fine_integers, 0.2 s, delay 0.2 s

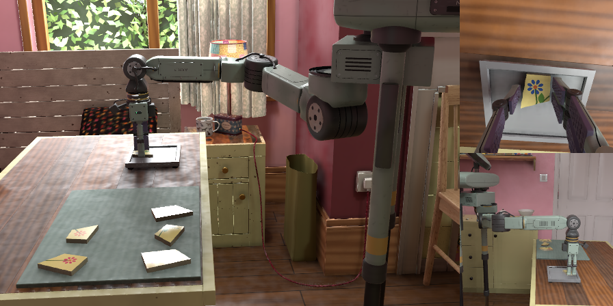R 830 -144 800, 0 -1 -100, 47 -88 1, 50. Base. Camera 37 1240 1279, 33 -90 -30, -94 -34 -1
82966,-14380,80028,30414,7606,5,5028,0,0,0

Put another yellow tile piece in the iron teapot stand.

82951,-14330,80700,30420,7586,-12,5139,-3,-5,0
